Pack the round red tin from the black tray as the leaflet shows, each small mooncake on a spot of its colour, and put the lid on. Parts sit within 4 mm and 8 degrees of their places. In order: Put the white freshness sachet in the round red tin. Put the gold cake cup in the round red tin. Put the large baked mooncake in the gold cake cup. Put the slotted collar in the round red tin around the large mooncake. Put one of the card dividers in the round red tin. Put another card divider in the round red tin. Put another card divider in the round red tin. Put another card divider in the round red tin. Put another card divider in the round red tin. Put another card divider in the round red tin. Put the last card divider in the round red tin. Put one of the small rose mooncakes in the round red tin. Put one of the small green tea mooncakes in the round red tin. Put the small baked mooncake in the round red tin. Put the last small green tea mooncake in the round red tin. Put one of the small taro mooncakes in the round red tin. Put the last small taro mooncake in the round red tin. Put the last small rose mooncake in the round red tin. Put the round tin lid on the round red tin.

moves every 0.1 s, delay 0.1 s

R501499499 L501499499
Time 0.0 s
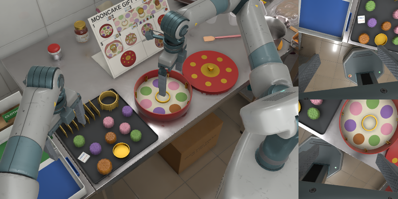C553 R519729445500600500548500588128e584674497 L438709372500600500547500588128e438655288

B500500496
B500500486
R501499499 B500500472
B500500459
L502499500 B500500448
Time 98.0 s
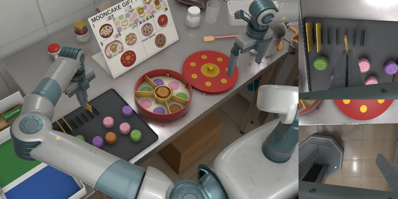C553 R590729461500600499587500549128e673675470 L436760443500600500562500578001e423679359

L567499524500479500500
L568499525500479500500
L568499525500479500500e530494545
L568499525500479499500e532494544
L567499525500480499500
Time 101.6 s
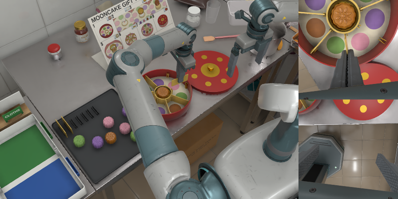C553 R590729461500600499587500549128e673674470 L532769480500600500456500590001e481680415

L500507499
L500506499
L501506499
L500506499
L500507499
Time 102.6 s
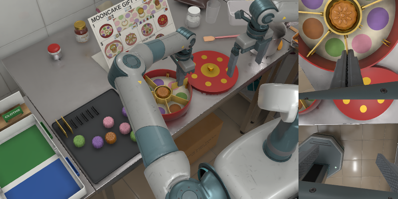C553 R590729461500600499587500549128e673674470 L532775480500600499456501590001e481684416

L499506499
L500506499
L500507498
L500507498
L500507498
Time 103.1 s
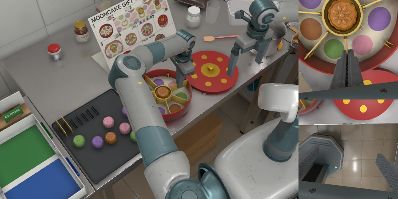C553 R590729461500600499587500549128e673674470 L532778481500600499456501590001e481686416

L500506499
L500506499
L500506499
L500506498
hold
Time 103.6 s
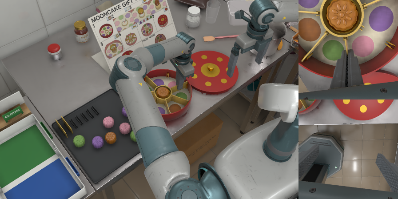C553 R590729461500600499587500549128e673674470 L532782481500600499456501590001e482688417

hold
hold
L499499499
hold
L499499499500500500513
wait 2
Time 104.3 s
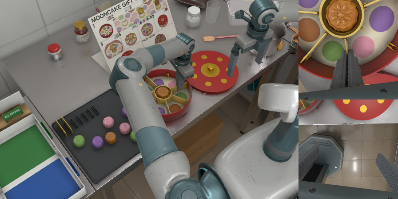C553 R590729461500600499587500549128e673674470 L532782481500600499456501590014e482688417

hold
hold
hold
L500488498
L500475498e501484499
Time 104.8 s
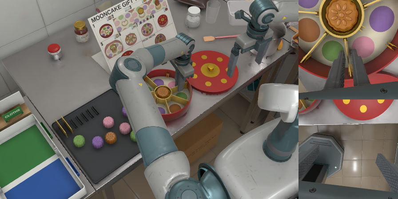C553 R590729461500600499587500549128e673674470 L532782481500600499456501590014e482688417

L499461498
L496455497500498500500
L487458494500492500500
L476467489500485500500
L461479483500480500500
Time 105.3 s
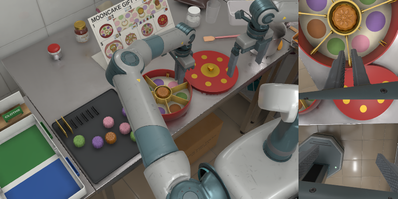C553 R590729461500600499587500549128e673674470 L530768480500600500452500588014e480679415

L449488478500477500500
L441495474500476500500
L437498472500475500500
L436499471500475500500e454493467
L435499471500475500500e456492465
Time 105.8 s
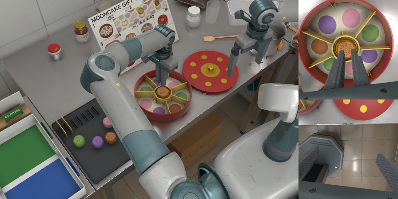C553 R590729461500600499587500549128e673674470 L509764471500600500426500568014e463673405

L435499471500475500500e459492464
L435499471500475500500
L435500471500475500500
L435499472500475500500
L435499472499475500500
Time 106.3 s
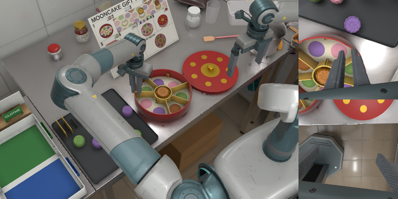C553 R590729461500600499587500549128e673674470 L483764460500600501408500538014e446670389

L435499472499475500500
L435499471499475500500
L435500471500475500500e474501461
L435500471500475500500e477501463
L435499472500475501500e480501465
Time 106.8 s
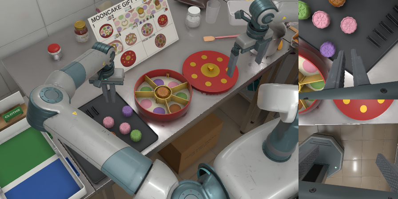C553 R590729461500600499587500549128e673674470 L456764449501600500400501504014e433670373

L435499472500475501500e481504465
L436499472500475501500e483505467
L437500472500475500500e485506470
L438501473500475500500e487507473
L445505476500475500500e490508479
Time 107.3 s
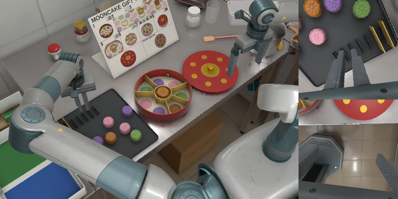C553 R590729461500600499587500549128e673674470 L430764438501600500405501469014e425671358

L454510479500475501500
L466518484500478501500
L476524489500482501500
L487525493500488500500
L494521496
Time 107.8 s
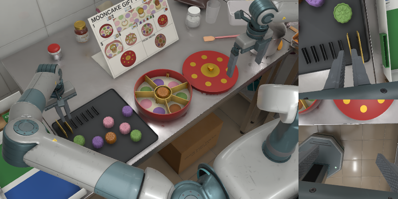C553 R590729461500600499587500549128e673675470 L414770431500600500419500441014e421675350

L498513498
L500506499
L501501499500500501500
hold
hold
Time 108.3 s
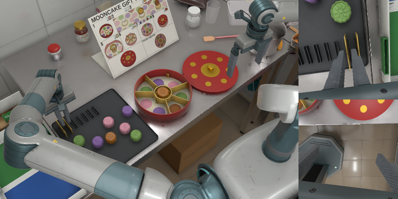C553 R590729461500600499587500549128e673674470 L413775431500600500421500438014e421678351

hold
L500507500
L500515501500499500500
L500519500e499520507
L500518500e499519506
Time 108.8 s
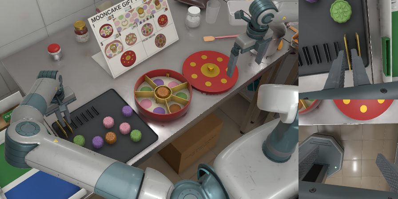C553 R590729461500600500587500549128e673674470 L413778431500600500422500438014e421679351

L500511499e499514503
Le500508503
L501501499
L501500499500500500486
hold
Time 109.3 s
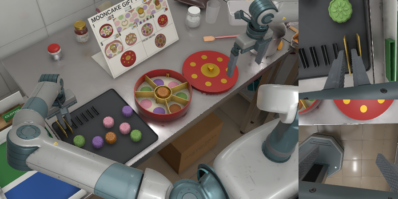C553 R590729461500600499587500549128e673675470 L413782431500600500422500437014e420683352

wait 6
L501500499
hold
hold
L501489499
L501477499
L502459500500501500500
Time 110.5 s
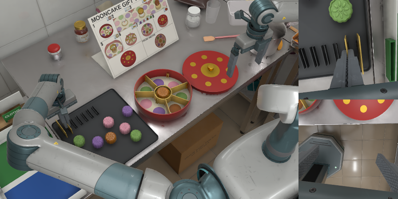C553 R590729461500600499587500549128e673675470 L413782431500600500422500437001e420683352

L506448500500504500500
L516448503500510500500
L527455506500516500500
L541468510500520500500
L553479514499523500500e510484519
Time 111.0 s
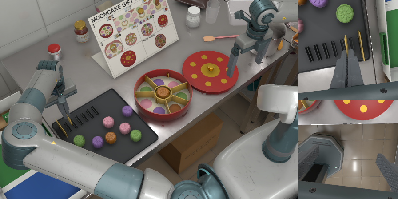C553 R590729461500600500587500549128e673675470 L417764432500600500417500445001e421675349

L561488516500524500500
L564494517499525500500
L565497516500524499500
L565499516500524499500
L565499516500524499500
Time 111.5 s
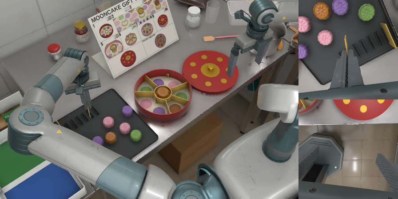C553 R590729461500600499587500549128e673674470 L440759439499600500403499475001e425670358

L565499517500525500500e520496537
L566499517500525500500e522496538
L566499517500525499500e524497539
L566499516500524499500
L565499516500524499500
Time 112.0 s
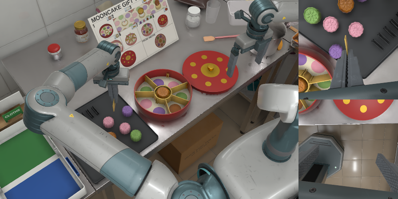C553 R590729461500600499587500549128e673674470 L466759446499600500400499509001e432668372

L564499516500524500500
L561500515501525500500
L554503513501525499500
L545508510500524499500
L533515507500521499500e519510523
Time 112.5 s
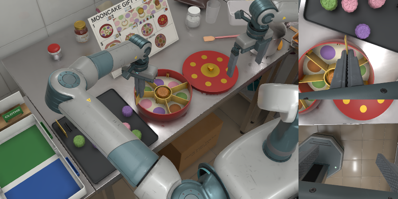C553 R590729461500600499587500549128e673674470 L491759453499600500410499543001e444669387

L522521505500517500500e514513518
L512522502501511500500
L506520500
L502513499
hold
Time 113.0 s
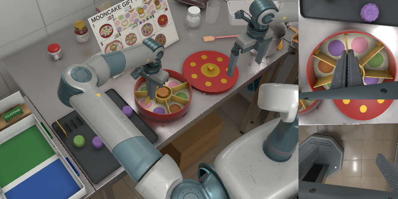C553 R590729461500600499587500549128e673674470 L501767456499600500421500561001e449673393

hold
hold
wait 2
L500501499500500499500
L500503499
L500505499
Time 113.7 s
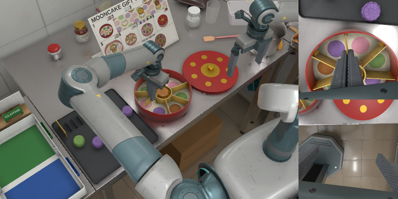C553 R590729461500600499587500549128e673674470 L501769456500600500421500562001e449674394

L500506499
L499506498
L499507498
L499507498
L500507498
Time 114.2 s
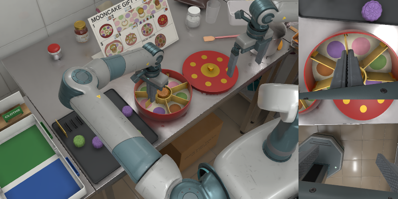C553 R590729461500600499587500549128e673674470 L501771456500600500421500562001e448676394

L500507498
L500507499
L500507499
L500506499
L500506499
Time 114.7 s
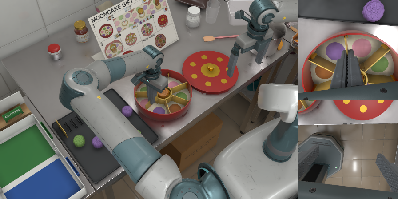C553 R590729461500600499587500549128e673674470 L501775456500600500421500562001e449678394

L500506499
L499507498
L499507498
L499507498
L500507499
